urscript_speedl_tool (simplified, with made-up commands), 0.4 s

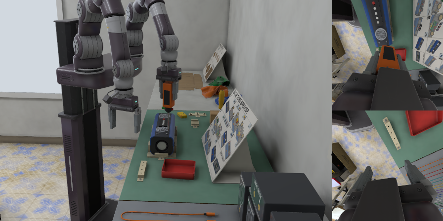R -150 486 1197, 0 100 0, 92 0 -39, 94. L 16 423 1394, 1 100 0, 92 -1 -40, 46. Base. Camera 697, 0 33 94, 100 -1 0

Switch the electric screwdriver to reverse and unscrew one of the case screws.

right: speedl(in_tool([0.000, 0.001, 0.000, 0.00, 0.00, 0.00]), a=5)
right: rq_move(0)
left: speedl(in_tool([-0.012, -0.008, 0.010, 0.00, 0.00, 0.00]), a=5)
left: rq_move(157)
set_base([0.000, 0.000, 0.000])
